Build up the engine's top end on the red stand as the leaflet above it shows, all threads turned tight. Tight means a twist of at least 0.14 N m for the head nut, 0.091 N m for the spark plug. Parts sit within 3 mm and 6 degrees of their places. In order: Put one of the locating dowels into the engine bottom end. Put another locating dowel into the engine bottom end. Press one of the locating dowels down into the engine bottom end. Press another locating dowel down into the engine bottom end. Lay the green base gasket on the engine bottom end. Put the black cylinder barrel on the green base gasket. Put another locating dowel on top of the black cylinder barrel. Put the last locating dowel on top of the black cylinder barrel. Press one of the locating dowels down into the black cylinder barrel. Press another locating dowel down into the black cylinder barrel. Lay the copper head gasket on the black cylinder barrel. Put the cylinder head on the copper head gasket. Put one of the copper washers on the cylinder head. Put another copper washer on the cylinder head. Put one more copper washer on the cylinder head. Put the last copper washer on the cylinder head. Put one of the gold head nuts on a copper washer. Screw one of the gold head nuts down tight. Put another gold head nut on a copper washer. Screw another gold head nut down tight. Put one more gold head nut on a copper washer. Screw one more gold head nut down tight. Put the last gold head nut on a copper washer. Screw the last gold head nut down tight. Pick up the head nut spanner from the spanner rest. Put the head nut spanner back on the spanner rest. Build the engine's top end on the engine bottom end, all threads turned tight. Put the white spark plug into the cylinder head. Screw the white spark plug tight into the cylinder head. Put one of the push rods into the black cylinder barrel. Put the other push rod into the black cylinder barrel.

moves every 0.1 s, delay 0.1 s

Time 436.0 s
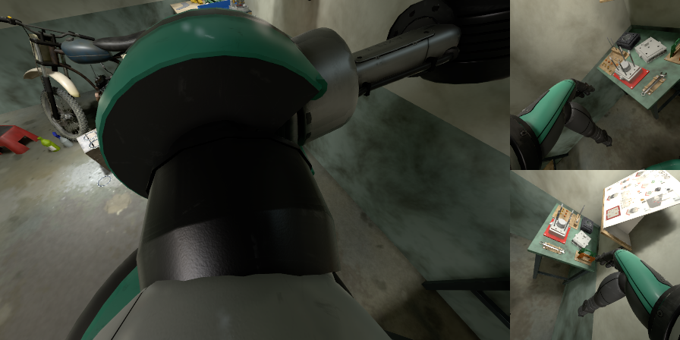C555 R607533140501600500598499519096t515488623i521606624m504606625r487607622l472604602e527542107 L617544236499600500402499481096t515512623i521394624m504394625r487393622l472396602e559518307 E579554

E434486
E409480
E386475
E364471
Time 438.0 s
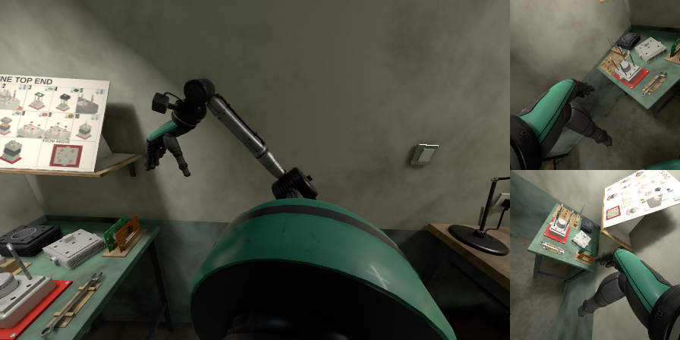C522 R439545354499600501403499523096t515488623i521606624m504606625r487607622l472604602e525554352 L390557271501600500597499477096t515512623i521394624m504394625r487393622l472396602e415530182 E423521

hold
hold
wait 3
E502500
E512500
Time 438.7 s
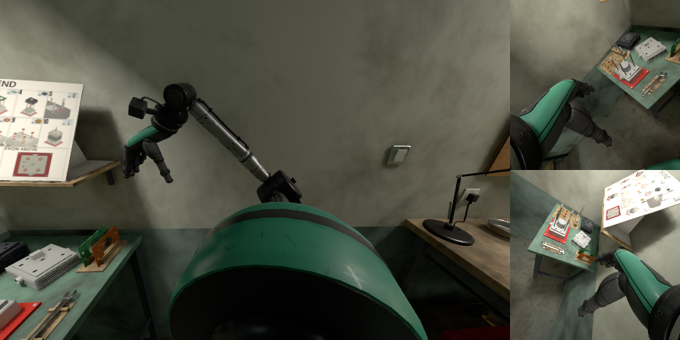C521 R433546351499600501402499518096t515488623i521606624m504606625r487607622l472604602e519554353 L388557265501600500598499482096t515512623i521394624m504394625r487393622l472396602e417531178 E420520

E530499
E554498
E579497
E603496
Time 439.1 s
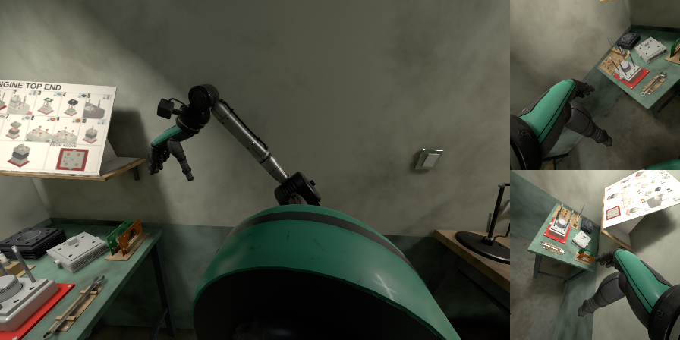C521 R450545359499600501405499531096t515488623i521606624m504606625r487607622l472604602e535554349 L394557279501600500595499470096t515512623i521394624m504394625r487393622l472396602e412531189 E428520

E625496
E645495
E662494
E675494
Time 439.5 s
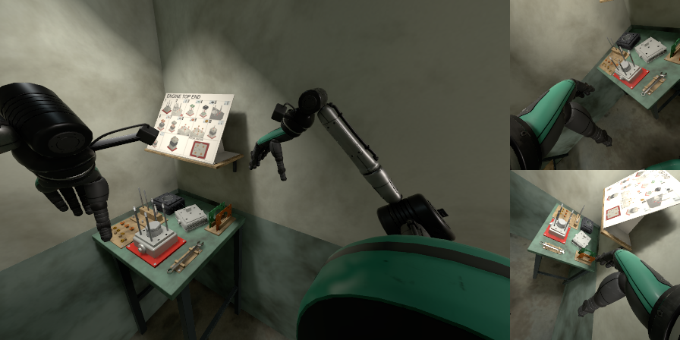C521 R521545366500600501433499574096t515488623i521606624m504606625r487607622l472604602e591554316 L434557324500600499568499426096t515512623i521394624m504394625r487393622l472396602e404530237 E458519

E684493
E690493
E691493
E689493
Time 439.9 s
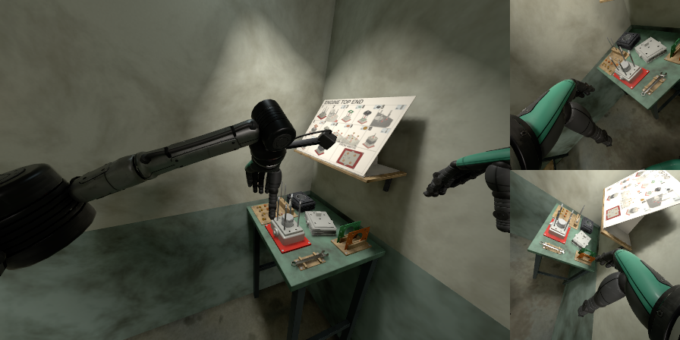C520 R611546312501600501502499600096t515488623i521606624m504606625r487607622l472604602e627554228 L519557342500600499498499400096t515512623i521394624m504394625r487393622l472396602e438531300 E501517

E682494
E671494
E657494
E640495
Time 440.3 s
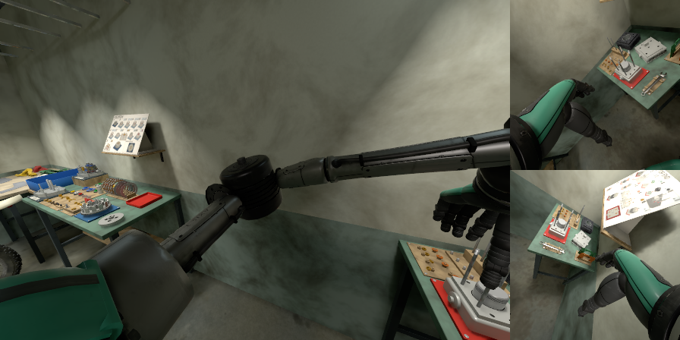C518 R639547212501600500570499571096t515488623i521606624m504606625r487607622l472604602e593555140 L593558297499600500430499428096t515512623i521394624m504394625r487393622l472396602e505532322 E545516

E619496
E596497
E571497
E545498
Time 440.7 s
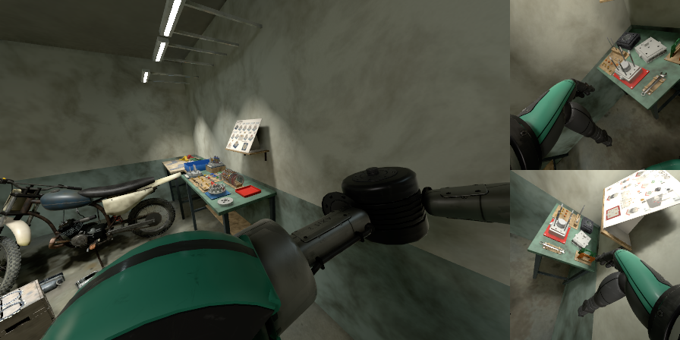C516 R615548147501600500596499529096t515488623i521606624m504606625r487607622l472604602e540556106 L615559244499600500405499470096t515512623i521394624m504394625r487393622l472396602e549533308 E573515

hold
hold
hold
hold
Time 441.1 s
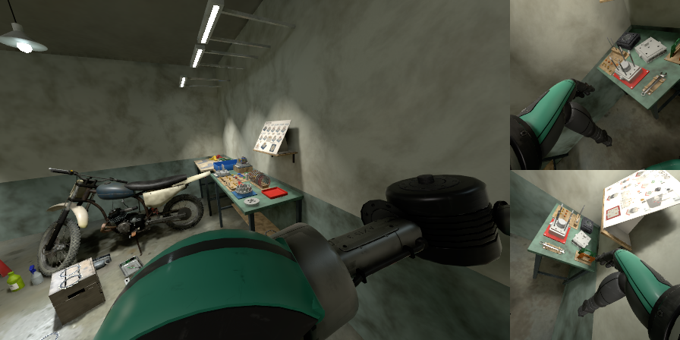C515 R605548134501600500598499518096t515488623i521606624m504606625r487607622l472604602e526557102 L616559231499600500402499481096t515512623i521394624m504394625r487393622l472396602e558533302 E580514

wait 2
L498500504500498501500
L496500510501495502500
L494500519501490503500
Re500500500 L492499525501487504500e495492510
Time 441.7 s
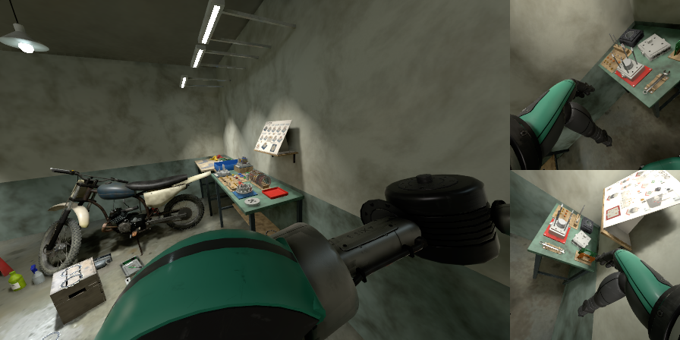C515 R605548134501600500598499518096t515488623i521606624m504606625r487607622l472604602e526557102 L615559233498600501403498477096t515512623i521394624m504394625r487393622l472396602e558533302 E580514

L490499530502485505500e491483514
L489499532502483506500e488476515
L488499533502482506500e487474513
L488499533502483506500e487476512
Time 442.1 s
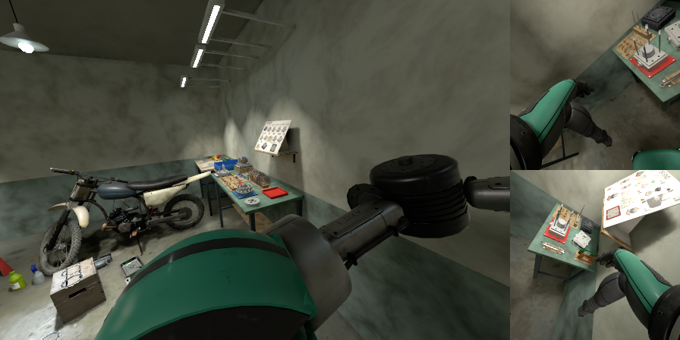C515 R605548134501600500598499518096t515488623i521606624m504606625r487607622l472604602e526557102 L611559245490600501411492456096t515512623i521394624m504394625r487393622l472396602e555527307 E580514

L489500533503483506500e487478510
L489499534503483506500e485477510
L489500534502483506500e484477509
L489499534502483506500e483478509
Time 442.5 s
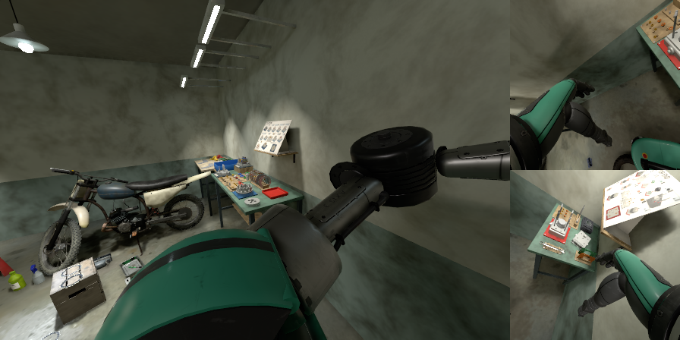C515 R605548134501600500598499518096t515488623i521606624m504606625r487607622l472604602e526557102 L606559259482598502425487435096t515512623i521394624m504394625r487393622l472396602e549518312 E580514

L489499533502483506500e485481507
L489499533502483506500e485482505
L489500533502483506500e485482504
L489500533503483506500e485483503
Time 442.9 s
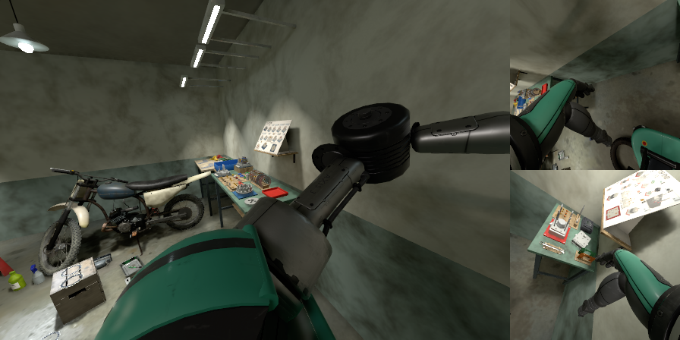C515 R605548134501600500598499518096t515488623i521606624m504606625r487607622l472604602e526556102 L601559273474596498444483419096t515512623i521394624m504394625r487393622l472396602e542509316 E580514

L489499532502483506500e485482501
L490500530502485505500e487485500
L493499523502489504500e491491500
L495499515502493503500
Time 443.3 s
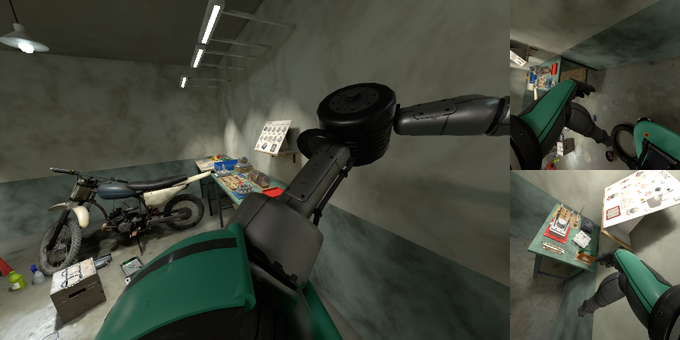C515 R605548134501600500598499518096t515488623i521606624m504606625r487607622l472604602e526557102 L597559285467594494465483408096t515512623i521394624m504394625r487393622l472396602e536503317 E580514

L498500507501496501500
hold
L500500500500500500500
hold
hold
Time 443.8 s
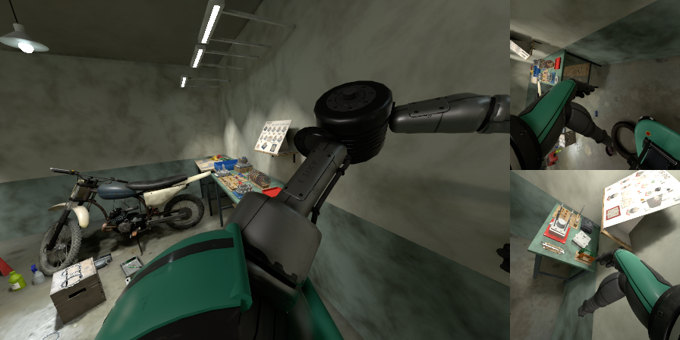C515 R605548134501600500598499518096t515488623i521606624m504606625r487607622l472604602e526557102 L596559288466594494470483406096t515512623i521394624m504394625r487393622l472396602e535502317 E580514

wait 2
B502500500
B507498500
B515496499
B523494499
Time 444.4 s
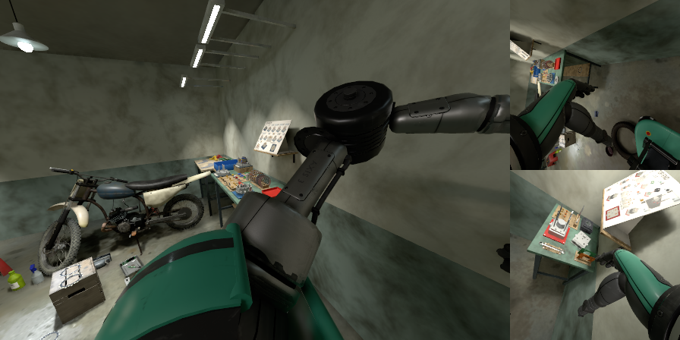C515 R605547134501600500598499518096t515488623i521606624m504606625r487607622l472604602e526557102 L596559288466594494470483406096t515512623i521394624m504394625r487393622l472396602e536502317 E580514

B530492499
B536491500
B539490500
B541490499
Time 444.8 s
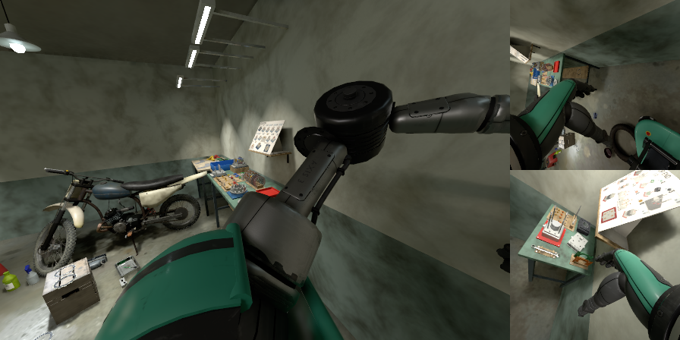C515 R605548134501600500598499518096t515488623i521606624m504606625r487607622l472604602e524557102 L596559288466594494470483406096t515512623i521394624m504394625r487393622l472396602e533502317 E580514

B540490499
B538491499
B534491499
B529492499
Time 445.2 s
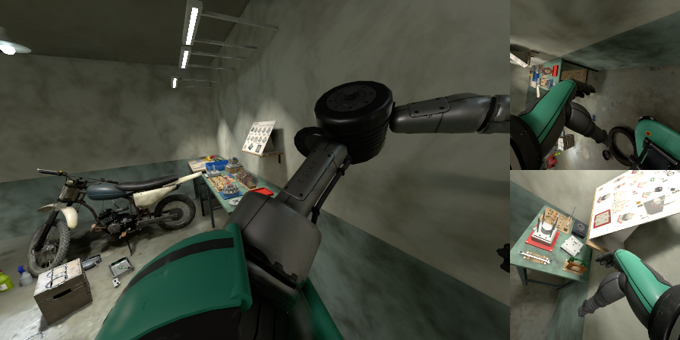C515 R605548134501600500598499518096t515488623i521606624m504606625r487607622l472604602e523556102 L596559288466594494470483406096t515512623i521394624m504394625r487393622l472396602e533502317 E580514

B522494499
B514497500
B507499500
B505501496
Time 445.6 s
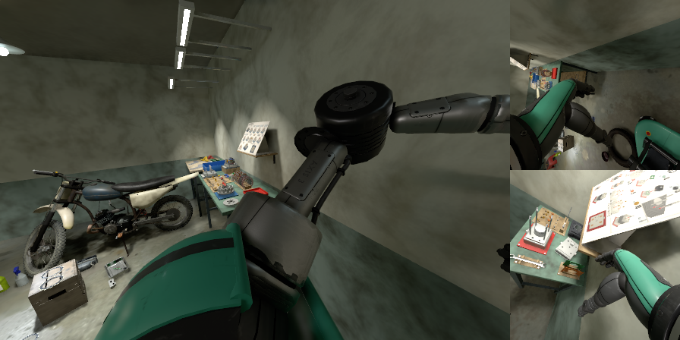C515 R605548134501600500598500518096t515488623i521606624m504606625r487607622l472604602e524556102 L595559288466594494470483406096t515512623i521394624m504394625r487393622l472396602e534502317 E580514

B511504488
B520507479
B528509471
L507503502 B534511465
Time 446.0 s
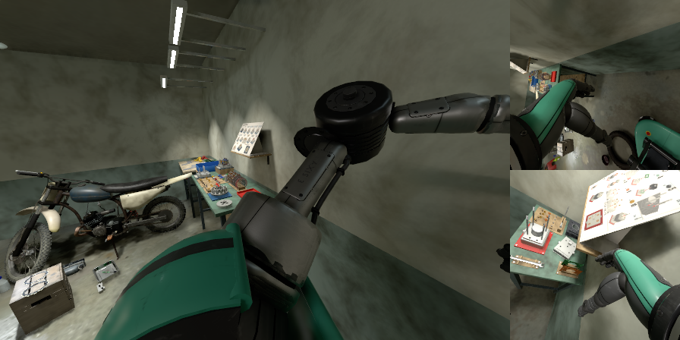C515 R606547134502600500598498518096t515488623i521606624m504606625r487607622l472604602e528557102 L596558288467594494470483406096t515512623i521394624m504394625r487393622l472396602e535502318 E580514

B538512462
B540513460
B539512459
B537512461
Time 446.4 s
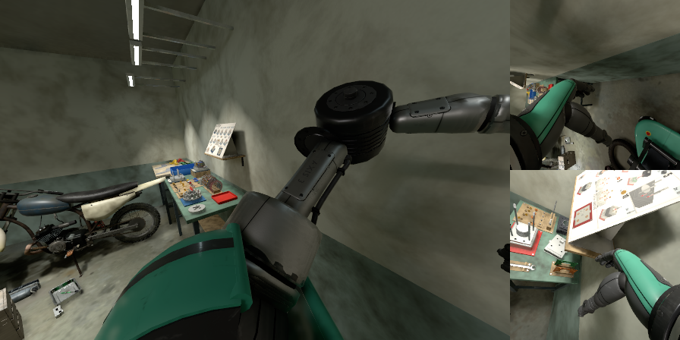C515 R605548134501600500598499518096t515488623i521606624m504606625r487607622l472604602e526556101 L596559288466594494470483406096t515512623i521394624m504394625r487393622l472396602e532502316 E580514

B533510466
B527509472
B520506479
B511504488
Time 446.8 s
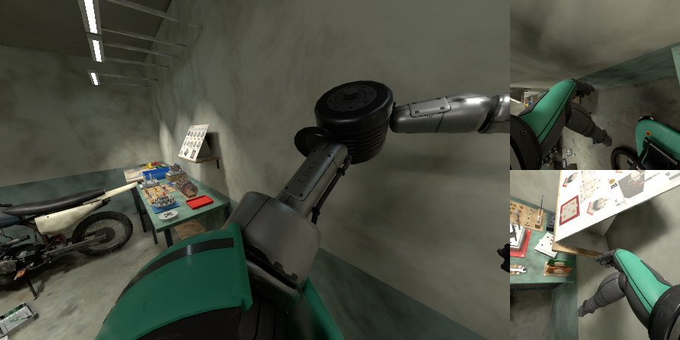C515 R605548134501600500598499518096t515488623i521606624m504606625r487607622l472604602e525556101 L595559288466594494470483406096t515512623i521394624m504394625r487393622l472396602e533502317 E580514

B504502494
B499502493
B499503485
B498505476
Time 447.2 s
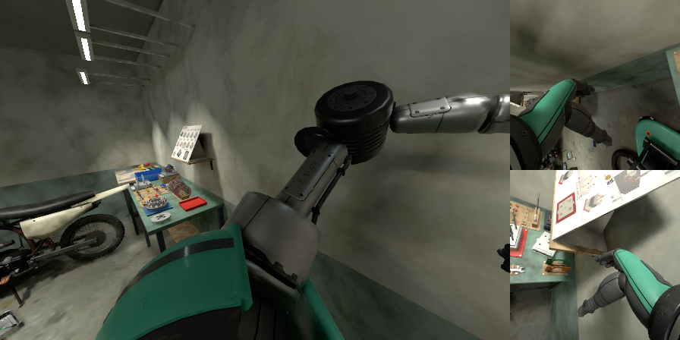C515 R605548134501600500598499518096t515488623i521606624m504606625r487607622l472604602e527556102 L596559288466594494470483406096t515512623i521394624m504394625r487393622l472396602e535502317 E580514

B499507467
B498508458
B498510450
B497511443
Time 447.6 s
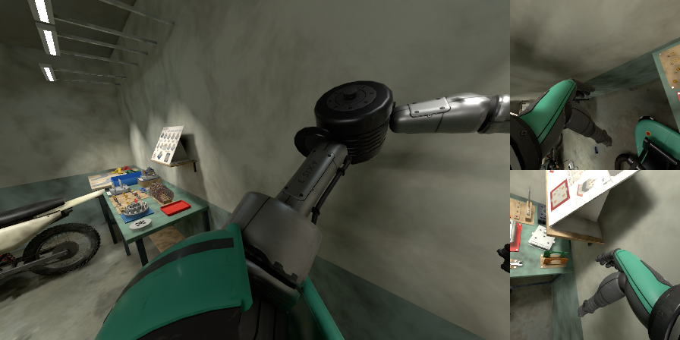C515 R605548134501600500598499518096t515488623i521606624m504606625r487607622l472604602e528556102 L596559288466594494470483406096t515512623i521394624m504394625r487393622l472396602e533502317 E580514

B497513437
B497514431
B496515426
B496515421
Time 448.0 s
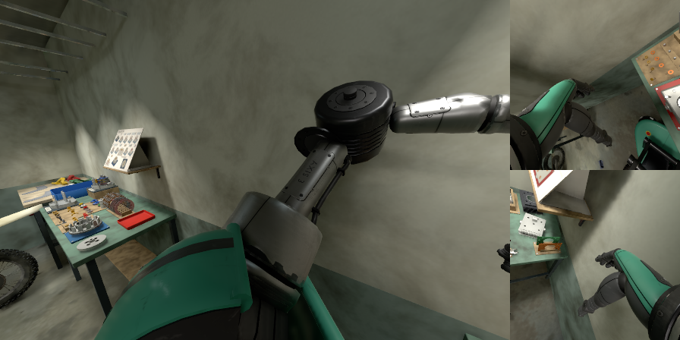C515 R605548134501600500598499518096t515488623i521606624m504606625r487607622l472604602e530557102 L596559288466594494470483406096t515512623i521394624m504394625r487393622l472396602e533502318 E580514

B496516417
B497517414
B496518413
B496518412
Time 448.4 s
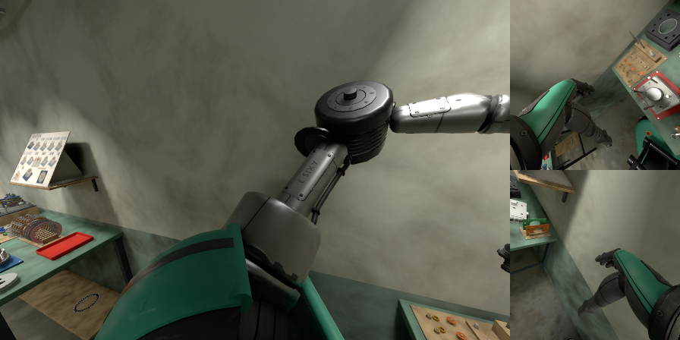C515 R605548134501600500598499518096t515488623i521606624m504606625r487607622l472604602e530557102 L596559288466594494470483406096t515512623i521394624m504394625r487393622l472396602e533502318 E580514

B496518412
B497517413
B496517416
B496516419
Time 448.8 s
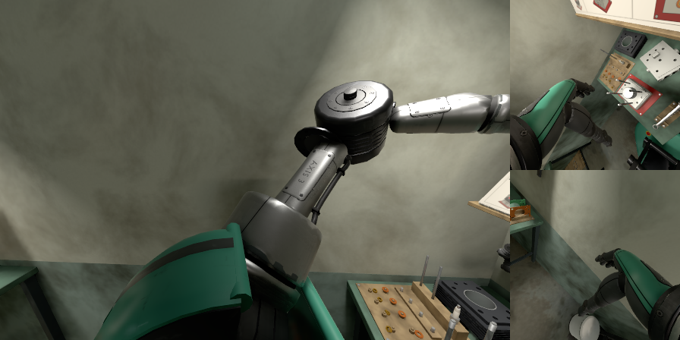C515 R605548134501600500598499518096t515488623i521606624m504606625r487607622l472604602e530557102 L596559288466594494470483406096t515512623i521394624m504394625r487393622l472396602e533502318 E580514

B496515423
B497514427
B497514432
B497513438
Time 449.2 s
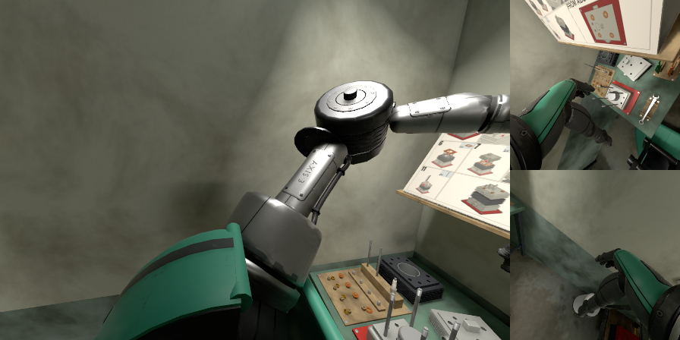C515 R605548134501600500598499518096t515488623i521606624m504606625r487607622l472604602e529557102 L596559288466594494470483406096t515512623i521394624m504394625r487393622l472396602e534502318 E580514

B497511446
B498509454
B498507462
B499506469
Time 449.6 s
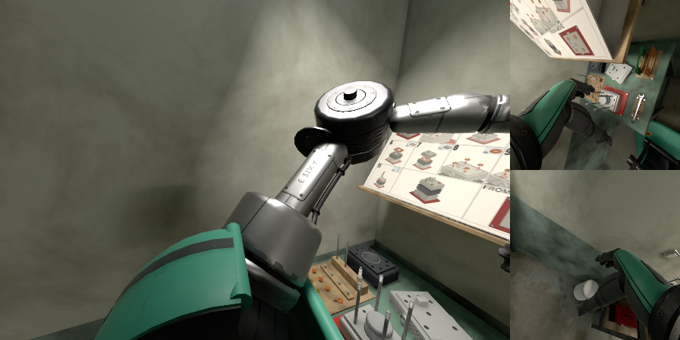C515 R605548134501600500598499518096t515488623i521606624m504606625r487607622l472604602e528557102 L596559288466594494470483406096t515512623i521394624m504394625r487393622l472396602e534502317 E580514

B499504478
B499503487
hold
hold
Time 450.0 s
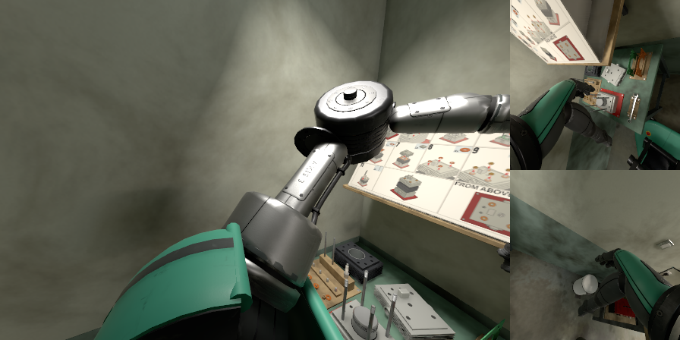C515 R605548134501600500598499518096t515488623i521606624m504606625r487607622l472604602e526557102 L596559288466594494470483406096t515512623i521394624m504394625r487393622l472396602e535502317 E580514

hold
hold
E494504
E473519
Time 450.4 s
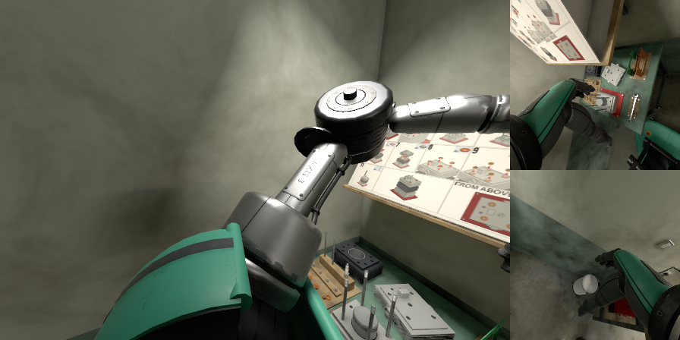C515 R605548134501600500598499518096t515488623i521606624m504606625r487607622l472604602e526557102 L596559288466594494470483406096t515512623i521394624m504394625r487393622l472396602e535502317 E580514

E442542
E410565
E390579
E390579
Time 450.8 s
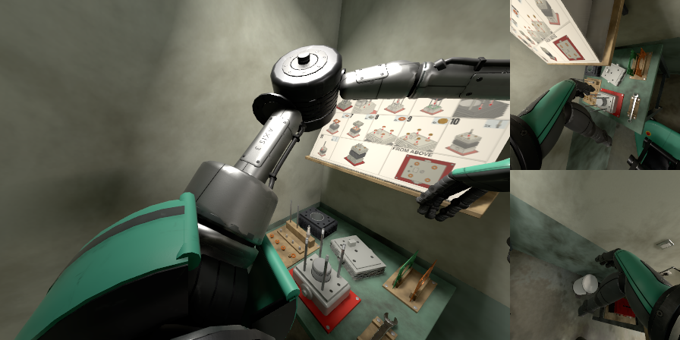C525 R624543162501600500591499541096t515488623i521606624m504606625r487607622l472604602e555552112 L579555309469594486493483402096t515512623i521394624m504394625r487393622l472396602e513498323 E566524

E411564
hold
hold
hold
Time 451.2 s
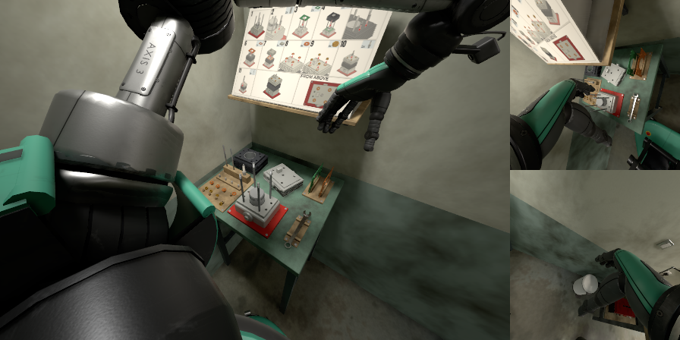C541 R639537211501600500571499570096t515488623i521606624m504606625r487607622l472604602e592546140 L546549333475594476528483405096t515512623i521394624m504394625r487393622l472396602e479492324 E546539

hold
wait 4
Li499500500m500510500r500504501
Li497500500m500534493r500524499l501512505
Li495500500m501554471r501557481l504543504
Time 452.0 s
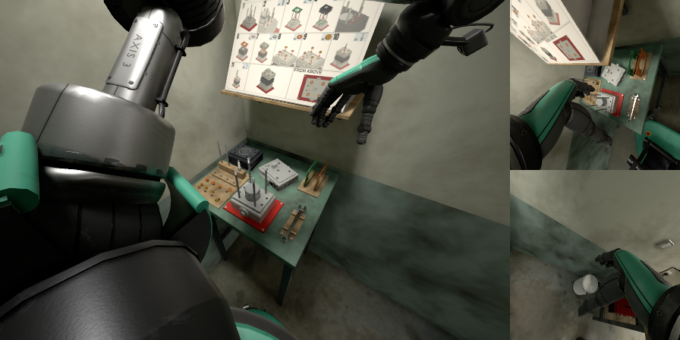C542 R640537214501600500570499571096t515488623i521606624m504606625r487607622l472604602e593546142 L544548334476594475529483406096t515512623i521394624m504396625r488394622l472396602e477492324 E545539

Li495500500m502547457r502558455l507562480
Lm502524463r503535451l505548455
Lr501509469l502519458
Lm500502493l500501480
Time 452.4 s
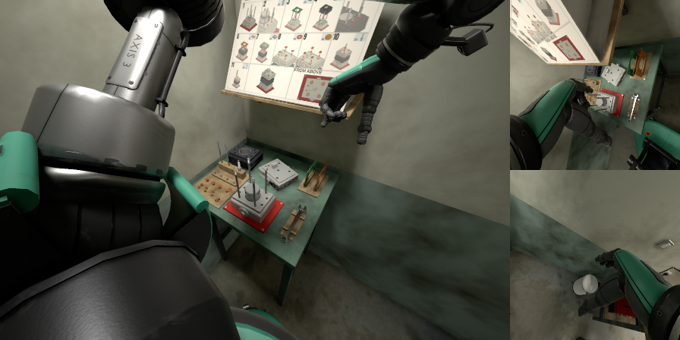C542 R640537214501600500570499571096t515488623i521606624m504606625r487607622l472604602e593546142 L544548334476594475529483406072t515512623i515395624m506455584r490460580l478461583e477492324 E545539

Lm500501495r500500498l501499495
Lr500500498l501500498
Lm500500498
L499500501t500498501i500508502r500500497l500499498
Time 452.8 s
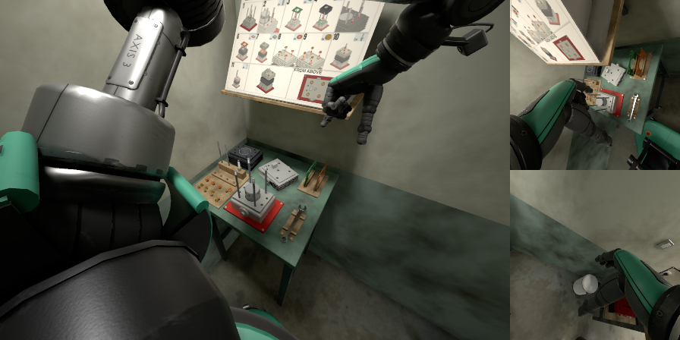C542 R640537214501600500570499571096t515488623i521606624m504606625r487607622l472604602e593546142 L544548334476594475529483406072t515512623i515395624m506457575r490460569l479462562e477492324 E545539

L494500505501503499500t500493502i500513502
L488500511502506499500t500488501i500516501
L478501520503511498500t500487501i500512500
L471502528504514497500i500510500
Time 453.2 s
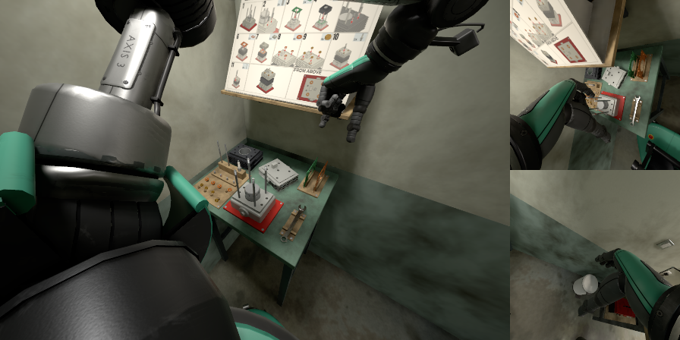C542 R640537214501600500570499571096t515488623i521606624m504606625r487607622l472604602e593546142 L541548337475594478524484404055t515504625i515411626m506457574r490460566l479461560e474492325 E545539

L467504532504516497500i500512500e451509510
L466506532505517497500t500496498i500511500e450512508
L467508531506517497500t500492499i500512500e449517506
L467510530506517497500t500490500i500512500e449527507
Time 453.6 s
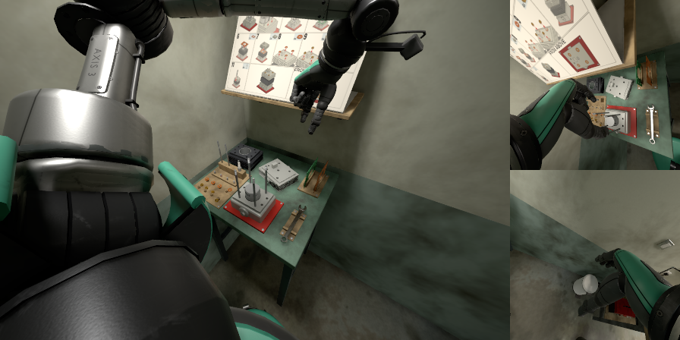C542 R640537214501600500570499571096t515488623i521606624m504606625r487607622l472604602e593546142 L527551350476597490500490401038t515494625i515424626m506457574r490460566l479461560e456495329 E545539

L468512529506517498500t500489500i500506500e451536507
L468514529507516498500t500489500i500506500e452543505
L469519527508516498500t500489500e454547500
L470522526508515499500t500489500e457551496
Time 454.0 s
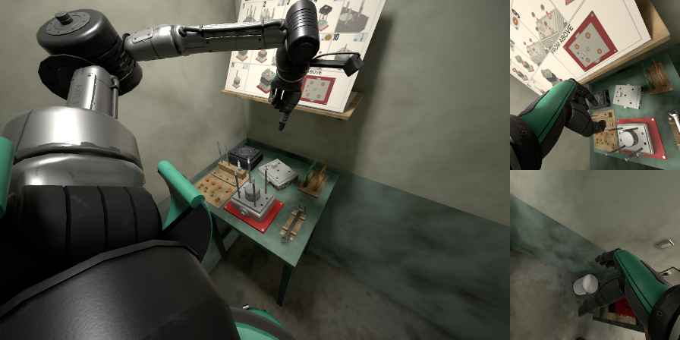C542 R640537214501600500570499571096t515488623i521606624m504606625r487607622l472604602e593546142 L515556363479598504477499403020t515481624i515434626m506457574r490460566l479461560e435509331 E545539

L470526525509515499500t500498500i500504499l500500499
L471528524509514499500t500495499i501507498m500500497r500500497l500500497
L472531519510515499500t500497500i500499500m500499500r500499500l501500500
L472533515510515500500t500496499i500501499r500499500l501500500
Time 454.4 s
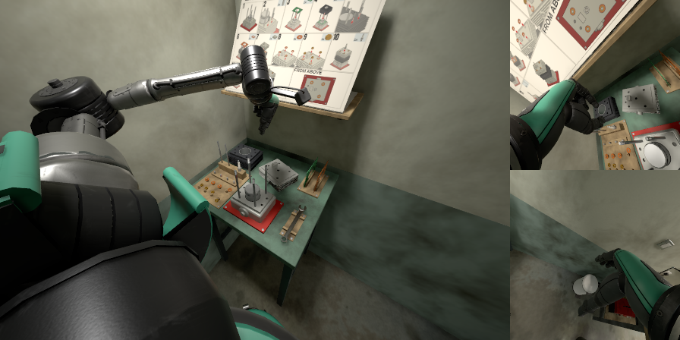C542 R640537214501600500570499571096t515488623i521606624m504606625r487607622l472604602e593546142 L503567373483597519457510411010t515473624i516440625m506457573r490460565l478461558e418529327 E545539

L472533510510515500500t500494499i500504499m500500498r500499498l500500499
L473532505510515501500t499499500i499498500m500500501r500500501l500500501
L474531500510515501500i499496501
L475529496509514501500t500502501m500500502
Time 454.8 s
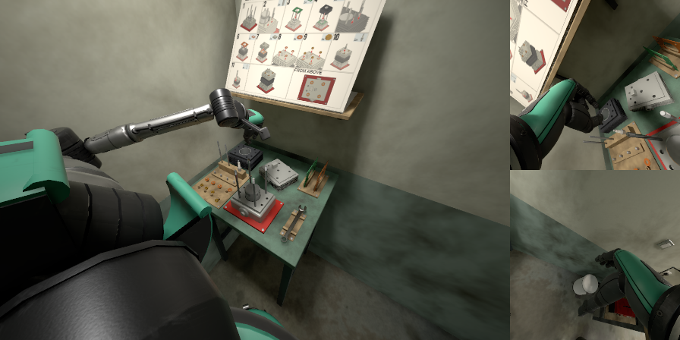C542 R640537214501600500570499571096t515488623i521606624m504606625r487607622l472604602e593546142 L492580378488593536438521424006t515469624i516439625m506456573r490460565l479461559e404546314 E545539

L475528493509514501500
L475528490509515502500
L474528486508516502500
L474528484508516502500
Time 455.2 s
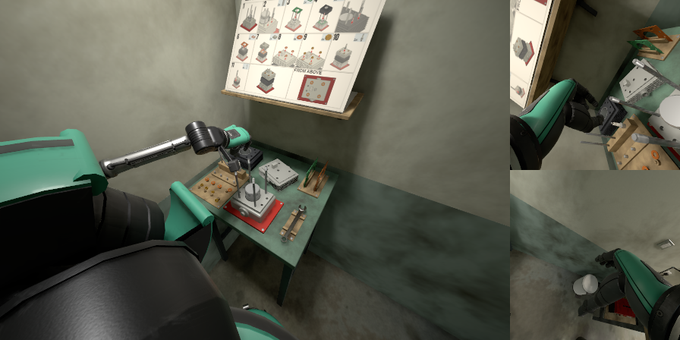C542 R640537214501600500570499571096t515488623i521606624m504606625r487607622l472604602e593546142 L482591375495587549423528442009t515471625i515436625m506456575r490460566l479461560e395555295 E545539

L474528482509516503500
L475527482509516503500
L478526484508516503500
L480525488507516504500
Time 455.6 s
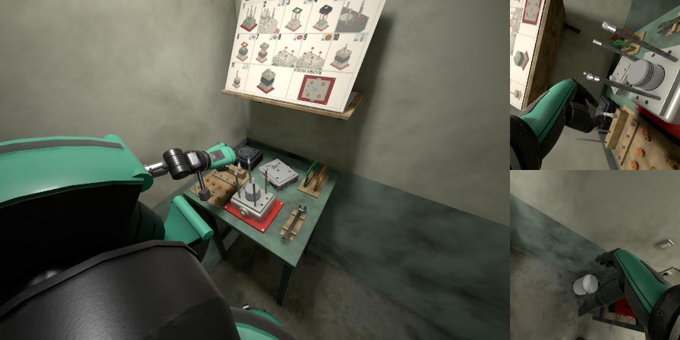C542 R640537214501600500570499571096t515488623i521606624m504606625r487607622l472604602e593546142 L472603368504580559412531465009t515471625i515436625m506456575r490460566l479461560e389550278 E545539

L485524494506517505500
L488523499505517506500
L492521504504517507500
L495520509503517507500e512474542
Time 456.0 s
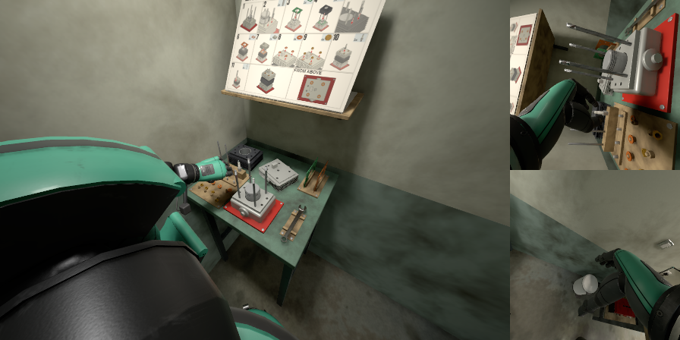C542 R640537214501600500570499571096t515488623i521606624m504606625r487607622l472604602e593546142 L466612366513576564404526489009t515471625i515436625m506456575r490460566l479461560e388537281 E545539

L500518514502517508500
L504517518501516509500
L507515522501515509500
L509515524501515509500
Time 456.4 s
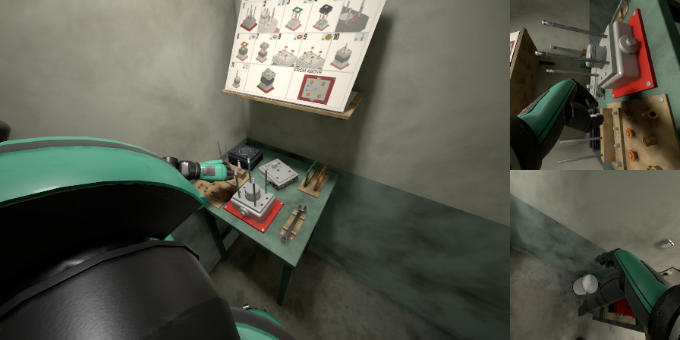C542 R640537214501600500570499571096t515488623i521606624m504606625r487607622l472604602e593546142 L466619372520576562402514513009t515471625i515436625m506456575r490460566l479461560e394528298 E545539

L509516521500512507500
L508518516499508505500
L504516509500504503500
L501512504
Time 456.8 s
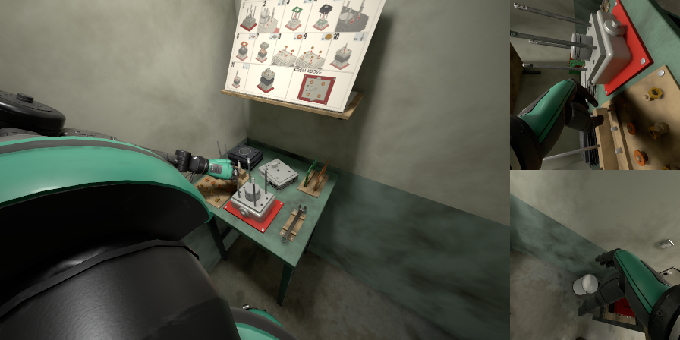C542 R640537214501600500570499571096t515488623i521606624m504606625r487607622l472604602e593546142 L470627380522578559404506528009t515471625i515436625m506456575r490460566l479461560e402529312 E545539

L500506501
L500502500500500500500
hold
hold
hold
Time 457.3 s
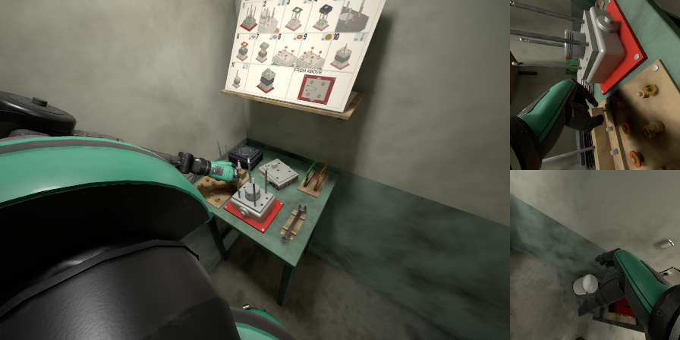C542 R640537214501600500570499571096t515488623i521606624m504606625r487607622l472604602e593546142 L470629380522578559405505529009t515471625i515436625m506456575r490460566l479461560e403531314 E545539

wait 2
L500502500
L501504500
L501508501
L500510501501500500500
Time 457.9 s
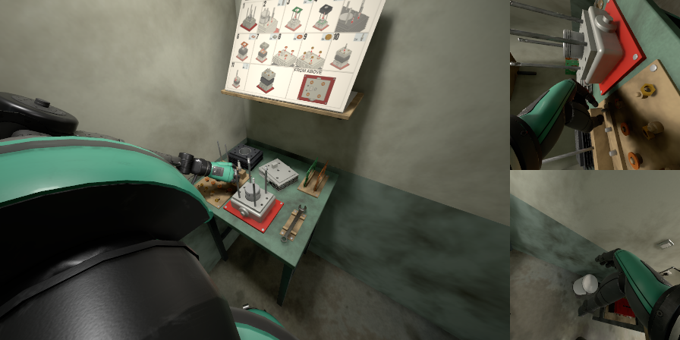C542 R640537214501600500570499571096t515488623i521606624m504606625r487607622l472604602e593546142 L470630380522578559405505529009t515471625i515436625m506456575r490460566l479461560e404532314 E545539

L500509501
L500505500
L500502501
hold
